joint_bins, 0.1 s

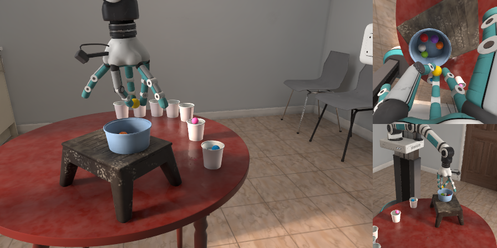R joints -70 71 39 -4 71 107, 322 689 242, 5 -5 -100, 81 -58 7, 25, tips 0 -10 147, 112 -36 129, 14 21 155, -13 23 156, -111 -36 130. Torso joints 774. Camera -364 678 427, 92 -17 -35, -18 -98 -1

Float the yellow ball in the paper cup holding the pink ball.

130 123 136 127 123 124 38 128 128 128 128 128 128 128 128 128 128 128 128 128 128 128 128
